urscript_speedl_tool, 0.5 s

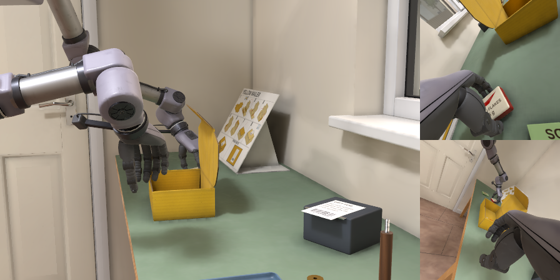R -148 234 954, 2 99 15, 15 -15 98, 35, tips 15 22 124, 23 72 125, 5 72 125, -13 72 122, -34 73 109. L -59 364 1602, 10 99 10, -73 0 68, 61, tips 15 -10 124, 24 -88 126, 5 -84 125, -11 -40 66, -27 -38 59. Base. Camera 1180, 0 16 99, 100 1 0

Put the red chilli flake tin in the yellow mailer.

speedl(in_tool([0.000, 0.000, 0.000, 0.00, 0.00, 0.00]), a=5) # right
rq_move(161) # right
set_thumb([0.000, 0.000, 0.000]) # right
set_index([0.000, 0.000, 0.000]) # right
set_middle([0.000, 0.000, 0.000]) # right
set_ring([0.000, 0.000, 0.000]) # right
set_little([0.000, 0.000, 0.000]) # right
speedl(in_tool([0.000, 0.000, 0.000, 0.00, 0.00, 0.00]), a=5) # left
rq_move(108) # left
set_thumb([0.000, 0.001, 0.000]) # left
set_index([-0.001, 0.012, 0.000]) # left
set_middle([0.000, 0.002, 0.000]) # left
set_ring([0.000, 0.000, 0.000]) # left
set_little([0.000, 0.000, 0.000]) # left
set_base([0.000, 0.000, 0.000])
